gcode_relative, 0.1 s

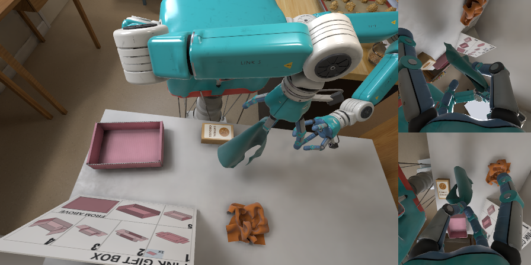R 415 41 1099, 0 0 -100, 60 -80 0, 0, tips 0 -5 124, 75 0 121, 0 7 124, -75 0 122. L 395 224 927, 33 -91 -25, 94 34 0, 40, tips 0 27 123, 96 0 108, 0 -26 123, -96 0 109. Base. Camera 620 -178 1488, -46 10 -88, 13 99 5

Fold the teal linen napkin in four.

T1 G91 G1 X1.3 Y-1.4 Z0.1 A0.0 B0.0 C-3.7 S0.0
T2 G91 G1 X0.0 Y0.0 Z0.0 A0.0 B0.0 C0.0 S39.7
